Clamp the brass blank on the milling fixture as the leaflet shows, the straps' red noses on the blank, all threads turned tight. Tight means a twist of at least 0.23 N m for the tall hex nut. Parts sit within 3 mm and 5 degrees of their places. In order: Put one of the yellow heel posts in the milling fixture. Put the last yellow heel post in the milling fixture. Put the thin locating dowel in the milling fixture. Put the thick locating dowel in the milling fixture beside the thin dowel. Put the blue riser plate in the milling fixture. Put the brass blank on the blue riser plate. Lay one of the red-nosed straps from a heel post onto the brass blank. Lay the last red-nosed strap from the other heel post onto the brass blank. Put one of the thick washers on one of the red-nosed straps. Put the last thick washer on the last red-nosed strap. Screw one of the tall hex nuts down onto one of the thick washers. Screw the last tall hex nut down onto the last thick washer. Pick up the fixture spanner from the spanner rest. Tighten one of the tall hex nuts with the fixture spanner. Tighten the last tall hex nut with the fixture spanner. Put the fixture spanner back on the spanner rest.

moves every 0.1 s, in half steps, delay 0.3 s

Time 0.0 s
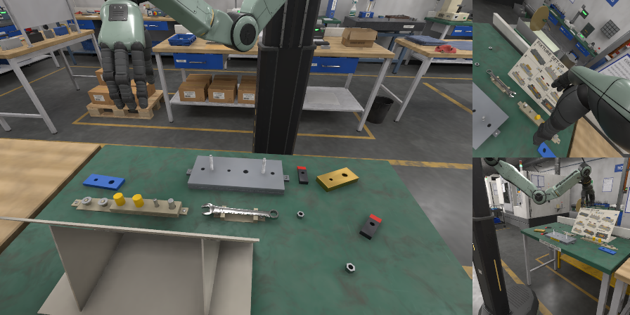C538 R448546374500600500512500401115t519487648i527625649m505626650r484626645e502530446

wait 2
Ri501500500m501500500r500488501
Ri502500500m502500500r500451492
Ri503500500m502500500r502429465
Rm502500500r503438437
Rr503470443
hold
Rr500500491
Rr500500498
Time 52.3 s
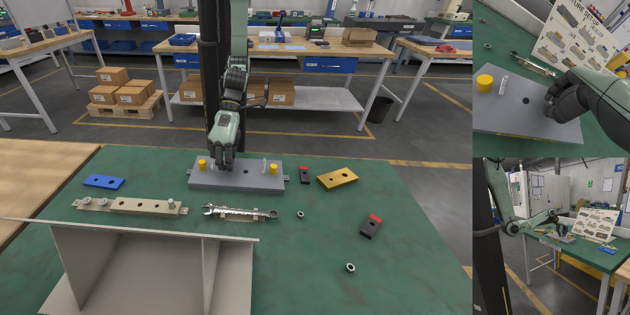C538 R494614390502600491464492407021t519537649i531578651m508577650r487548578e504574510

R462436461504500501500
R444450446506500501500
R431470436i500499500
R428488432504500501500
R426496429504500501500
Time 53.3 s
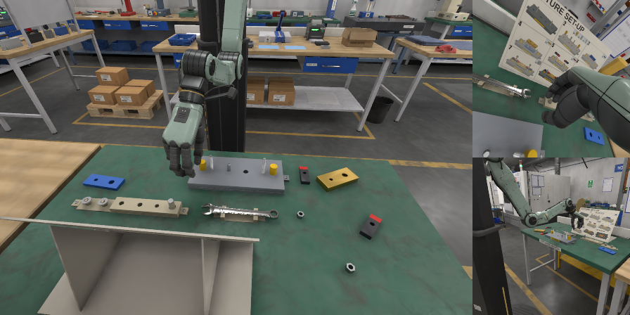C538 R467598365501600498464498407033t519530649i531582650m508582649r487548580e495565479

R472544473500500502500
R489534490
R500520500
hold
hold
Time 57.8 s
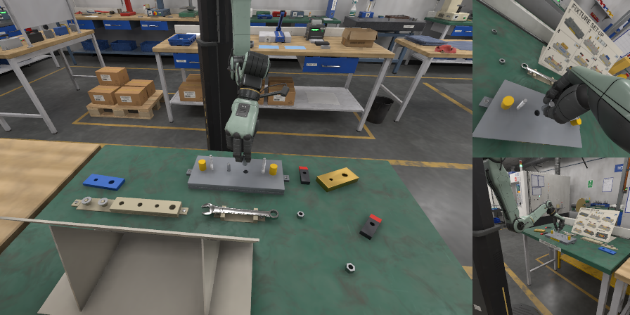C538 R507605387500600500464499407006t519541649i531564650m508568650r487551570e507572499

hold
Rt502508498i499496499
R500500500
R500510500499498504500
R500520502497498506500
R502520502
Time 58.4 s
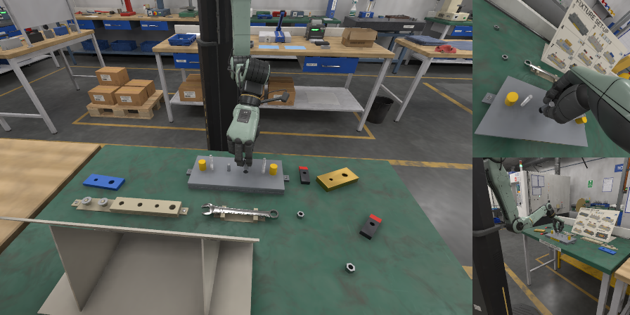C538 R508609387500600500464500407006t519541649i531565650m508568650r487551570e507573500

R500516502
R500518500
R498522500
R500514500
hold
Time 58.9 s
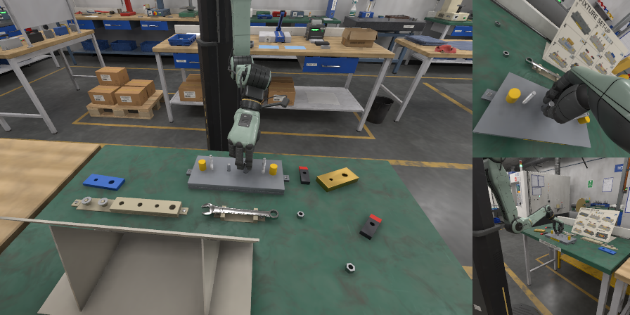C538 R508613387498600499465498406006t520541649i532565651m508568650r487551570e507573502

hold
hold
Rt501505499i499497499
R500498500t500502500i500499500m500499500
R500494500t500499500i500501500m500501500
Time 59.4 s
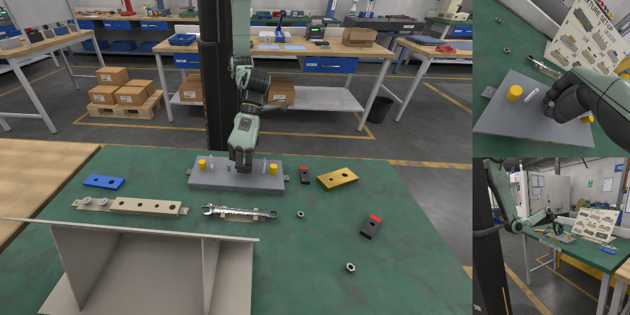C538 R508616387498600498465498407006t520541649i532565651m508568650r487551570e507573503

R500490500
R500482500t500499500i500501500m500501500
R498468500t500499500i500501500m500501500
R488444498t500497500i500503500m500503500
R476430498t500494500i499509500m500507500r500499503
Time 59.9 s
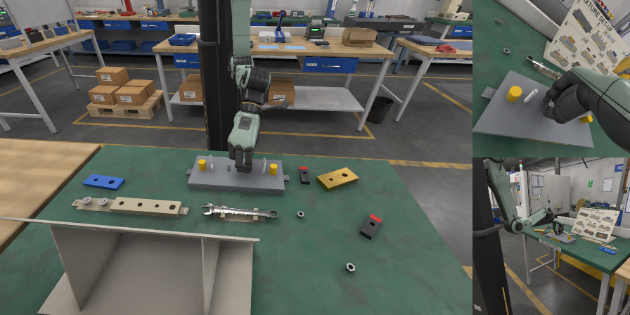C538 R508614387498600498465498407009t520540649i532566651m508569651r487551570e507573503

R450432498500498500500t500492499i499515500m500509499r500498506
R424444496502496500500t500490500i499515500m500510500r500499507
R406466493t500489500i500512499m500511500r500499506
R398486493500496500500t500489500i500510499m500511500r500499504
R396502493500496500500t500488500i500510499m500511500r500499503
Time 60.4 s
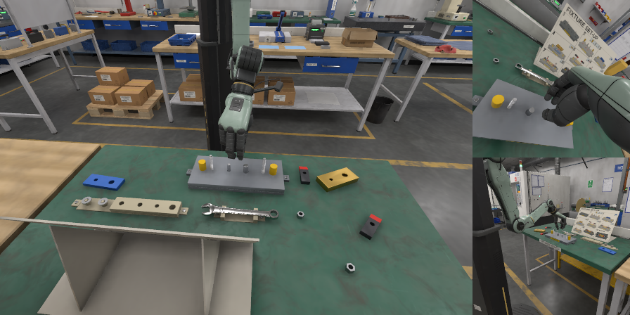C538 R499599387498600498466497406025t519533649i531577651m508577650r487549574e506573499

R398510493500496500500t500488500i500511500m500511500
R398514493500496500500t500488500i500511500m500511500
R397516495t500493500i500507500
R396516493500498500500t500498500
R398516493500496500500t500501500
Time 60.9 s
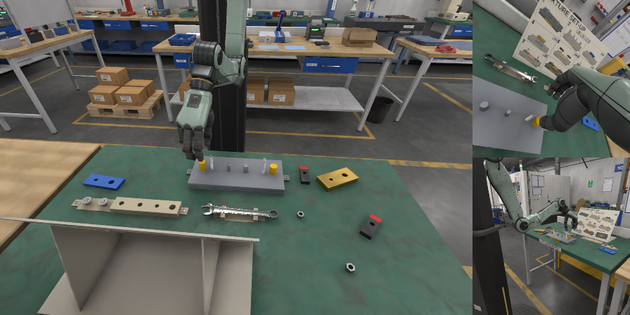C538 R471597385499600499470498405059t519516649i531594650m508594650r487548579e498571494

R395514495500496502500
R397516495500496502500
R398516493500496500500
R398516493
R398516493500498502500
